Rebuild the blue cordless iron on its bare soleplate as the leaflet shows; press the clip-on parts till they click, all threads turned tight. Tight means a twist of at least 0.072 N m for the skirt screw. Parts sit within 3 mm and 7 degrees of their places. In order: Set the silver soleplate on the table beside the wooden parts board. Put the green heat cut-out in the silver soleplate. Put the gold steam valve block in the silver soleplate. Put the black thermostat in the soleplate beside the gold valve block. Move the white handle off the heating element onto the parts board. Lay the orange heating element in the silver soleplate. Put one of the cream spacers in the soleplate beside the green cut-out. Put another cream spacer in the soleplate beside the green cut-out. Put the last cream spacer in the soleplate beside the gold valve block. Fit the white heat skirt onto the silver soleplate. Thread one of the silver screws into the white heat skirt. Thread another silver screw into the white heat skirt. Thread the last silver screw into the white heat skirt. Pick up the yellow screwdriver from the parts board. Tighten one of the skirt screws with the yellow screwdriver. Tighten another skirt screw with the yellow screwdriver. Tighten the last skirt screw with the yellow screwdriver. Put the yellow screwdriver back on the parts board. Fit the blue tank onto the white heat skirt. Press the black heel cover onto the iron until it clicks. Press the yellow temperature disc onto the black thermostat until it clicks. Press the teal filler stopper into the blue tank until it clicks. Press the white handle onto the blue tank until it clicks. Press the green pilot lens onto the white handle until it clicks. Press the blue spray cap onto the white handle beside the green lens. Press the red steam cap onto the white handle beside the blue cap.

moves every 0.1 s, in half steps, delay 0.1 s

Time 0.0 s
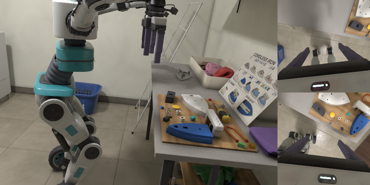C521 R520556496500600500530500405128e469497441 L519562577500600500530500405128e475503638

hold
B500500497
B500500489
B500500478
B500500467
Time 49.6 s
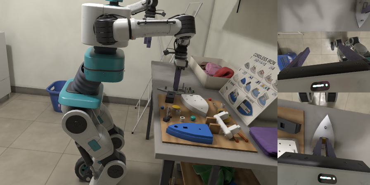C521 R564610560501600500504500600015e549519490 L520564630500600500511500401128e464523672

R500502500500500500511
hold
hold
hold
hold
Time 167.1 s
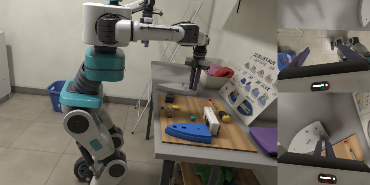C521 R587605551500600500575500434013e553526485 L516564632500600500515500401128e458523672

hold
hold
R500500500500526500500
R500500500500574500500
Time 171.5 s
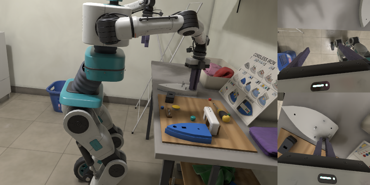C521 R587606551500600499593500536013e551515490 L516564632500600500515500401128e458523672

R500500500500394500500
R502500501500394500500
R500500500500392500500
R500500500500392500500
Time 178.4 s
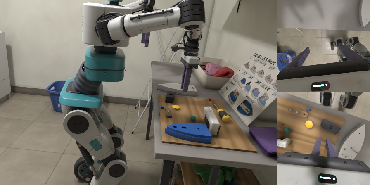C521 R566596515500600500484500599021e545505448 L516564632500600500515500401128e458523672

R472500452499430502500
R472500452499430502500
R472500455500430500500e472502452
R474500453500430500500
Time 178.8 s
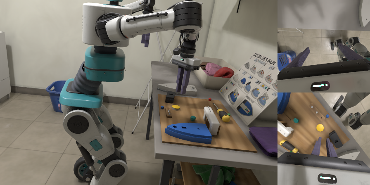C521 R560596505500600500435500576021e540507437 L516564632500600500515500401128e458523672

R474500453499430502500
R472502452499432502500
R471500453500430500500
R471500453499430502500e463508457
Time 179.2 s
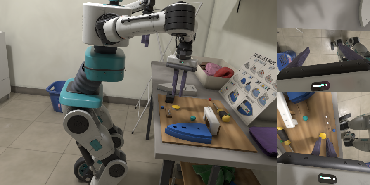C521 R554596494500600501406500533021e533509426 L516564632500600500515500401128e458523672

R474500453497430500500e463508463
R474502453497430500500e459514459
R474506456500434500500e456516462
R481520467500450500500e469520472
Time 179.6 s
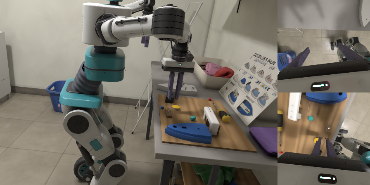C521 R549596485500600500401500486021e524512416 L516564632500600500515500401128e458523672

R488532480499468502500
R493524489499484502500
R498508496
hold
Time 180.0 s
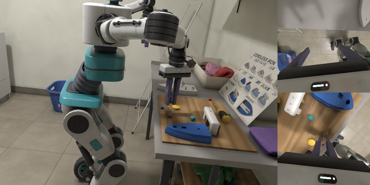C521 R545601480500600500408500460021e519516412 L516564632500600500515500401128e458523672

hold
R500520500
R500538500
R502536501
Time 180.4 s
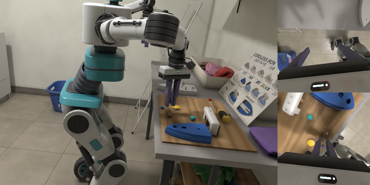C521 R545604480500600500408500460021e519517412 L516564632500600500515500401128e458523672

R500526500
R500514500
hold
hold
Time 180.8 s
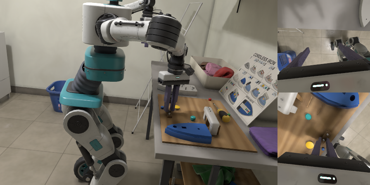C521 R545608480500600500408500460021e521519413 L516564632500600500515500401128e458523672

hold
R500500500500500500479
hold
hold
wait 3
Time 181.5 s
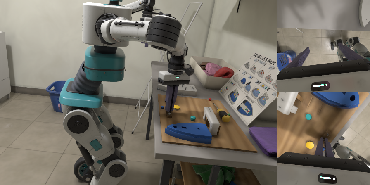C521 R546608480500600500408500460007e521519413 L516564632500600500515500401128e458523672

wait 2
R500468500
R502436504500498500500
R511420522500486500500e507462513
R520422545499470502500
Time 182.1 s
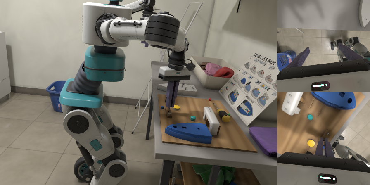C521 R546601480500600500408501460007e519517412 L516564632500600500515500401128e458523672

R535448572499454502500
R544480592500440500500
R548498600502436501500
R549500601503436500500
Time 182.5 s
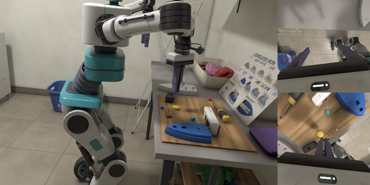C521 R553590495500600499427499432007e531508425 L516564632500600500515500401128e458523672

R549500601501434498500e557494592
R551500600501434498500e549498596
R551502600503434500500e542506595
R551502600504434498500
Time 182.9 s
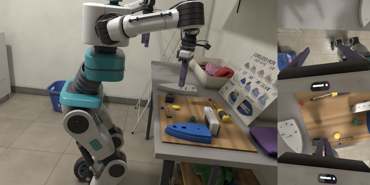C521 R562590514499600499462499407007e545507447 L516564632500600500515500401128e458523672

R551502600503434497500
R551502600503434497500
R551502600501434498500
R552500598501436498500
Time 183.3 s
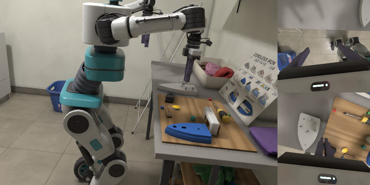C521 R574590539499600500518500402007e552511469 L516564632500600500515500401128e458523672

R552500598501436496500
R550504591501438496500
R537520569503454497500
R524532540503472497500
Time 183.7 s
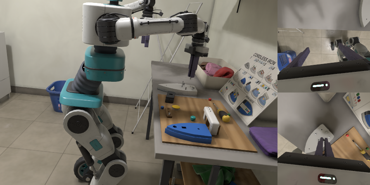C521 R584590561499600500562501422007e551517494 L516564632500600500515500401128e458523672

R515524517501486496500
R507510503
hold
hold
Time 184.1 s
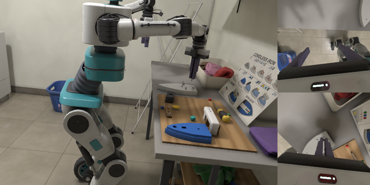C521 R587594566500600500572500431007e549521502 L516564632500600500515500401128e458523672

hold
hold
R500518500503500500500
R500534500506500499500
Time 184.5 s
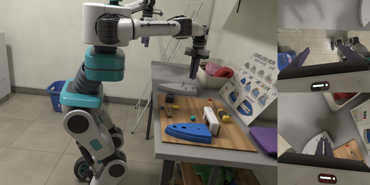C521 R587595566500600501572500431007e549521501 L516564632500600500515500401128e458523672

R501534498
R501526498
R500520500
R500514500
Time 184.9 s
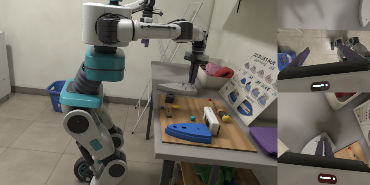C521 R587602566500600503572502431007e550524499 L516564632500600500515500401128e458523672

R500508500
hold
hold
hold
R500508500
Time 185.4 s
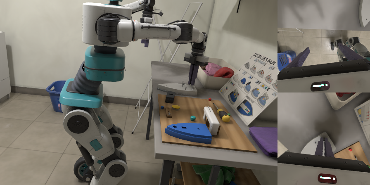C521 R587603566501600503572502431007e550526500 L516564632500600500515500401128e458523672

R500514500
R500512500
hold
hold
